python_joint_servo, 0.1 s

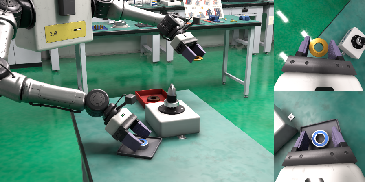R joints 61 39 -82 83 -151 30 50, 690 -188 28, 76 31 -57, 37 -93 0, 68. L joints 61 54 -65 120 -151 75 66, 579 255 188, 80 2 -60, 2 -100 0, 55. Torso joints 298. Base. Camera 1361 -900 521, -65 68 -33, 73 69 -2
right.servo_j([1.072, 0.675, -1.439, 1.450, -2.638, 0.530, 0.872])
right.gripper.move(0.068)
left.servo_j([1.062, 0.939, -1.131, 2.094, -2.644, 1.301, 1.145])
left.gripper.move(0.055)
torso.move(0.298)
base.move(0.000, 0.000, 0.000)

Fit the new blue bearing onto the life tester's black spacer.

right.servo_j([1.072, 0.675, -1.438, 1.450, -2.638, 0.530, 0.873])
right.gripper.move(0.028)
left.gripper.move(0.045)
